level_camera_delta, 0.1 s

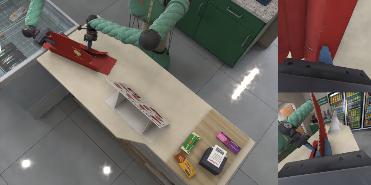R -494 1331 986, 91 0 -42, -42 4 -91, 2. L -287 1452 1035, -19 89 -41, 37 45 81, 0. Base. Camera 1499, 5 90 43, 100 -5 0

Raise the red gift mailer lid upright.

R500505501502500500498 L504478508511500495500 B500500500
